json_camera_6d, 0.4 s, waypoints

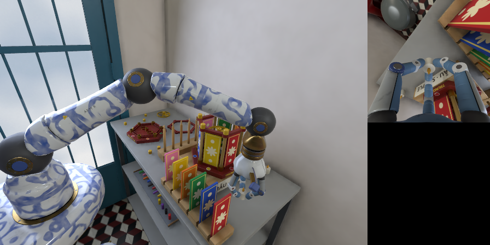R 189 221 563, -1 89 46, -75 -31 58, 20, tips 0 -17 146, 15 9 146, -16 9 146. Base. Camera 542, 2 -89 -46
{"arm": {"position": [0.189, 0.221, 0.563], "rotation": [-0.662, 0.334, -0.671, -0.750, -0.311, 0.584], "gripper": 0.020, "thumb": [0.000, -0.017, 0.146], "index": [0.015, 0.009, 0.146], "middle": [-0.016, 0.009, 0.146]}, "base": [0.000, 0.000, 0.000]}

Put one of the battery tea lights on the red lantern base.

{"arm": {"position": [0.130, 0.145, 0.535], "rotation": [-0.655, 0.334, -0.678, -0.755, -0.318, 0.573], "gripper": 0.005, "thumb": [0.000, -0.005, 0.140], "index": [0.002, 0.000, 0.138], "middle": [-0.001, 0.001, 0.138]}, "base": [0.000, 0.000, 0.000]}
